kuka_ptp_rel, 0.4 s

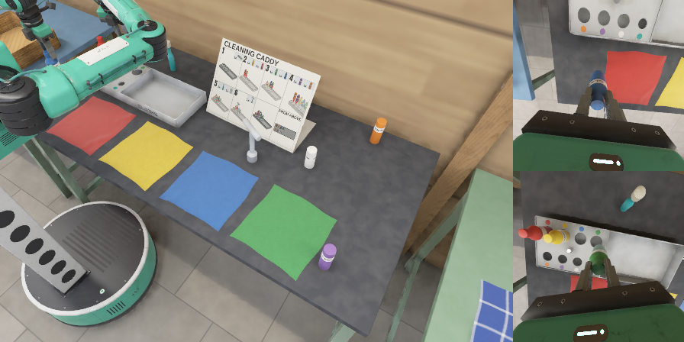R joints 86 6 -84 78 -101 90 -131, 634 84 236, 12 4 -99, 38 -93 1, 23. L joints 74 56 -71 137 88 -100 77, 392 219 242, 0 0 -100, -5 -100 0, 26. Torso joints 687. Base. Camera -144 -1056 1008, 51 33 -79, 55 -84 0

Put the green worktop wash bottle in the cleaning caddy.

R: PTP_REL {A1 -1.94, A2 -2.68, A3 -1.57, A4 -5.39, A5 -1.56, A6 -2.78, A7 -1.97}
R: GRIP(0.3)
L: PTP_REL {A1 0.03, A2 -0.09, A3 -0.01, A4 0.04, A5 0.01, A6 -0.05, A7 0.13}
L: GRIP(0.0)
